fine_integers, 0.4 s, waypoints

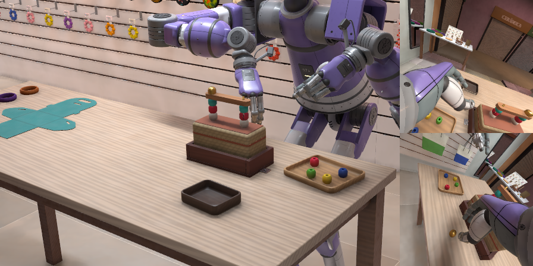R 419 57 90, -1 0 -100, 71 70 0, 34, tips 15 22 124, 23 71 125, 6 71 125, -10 40 66. L 513 259 226, 30 -76 -57, -93 -37 0, 22, tips 15 -21 125, 15 -73 125, 6 -44 74, -10 -40 66. Base. Camera 1856 1077 736, -71 -60 -36, -63 77 -5
41936,5748,8964,-12147,-28904,-6,3378,1519,2248,12402,2338,7116,12528,624,7138,12527,-1000,4020,6552,51318,25907,22611,19893,-13470,10352,2189,1513,-2116,12460,1520,-7255,12535,623,-4355,7392,-1006,-4031,6606,0,0,0

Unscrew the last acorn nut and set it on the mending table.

42251,5682,17431,-18486,-25402,89,3364,1533,2225,12404,2336,7124,12526,621,7144,12523,-1005,4058,6504,51325,25938,22579,19895,-13469,10352,2227,1524,-2082,12464,1499,-7274,12535,613,-4341,7319,-1006,-4031,6617,-7,10,0
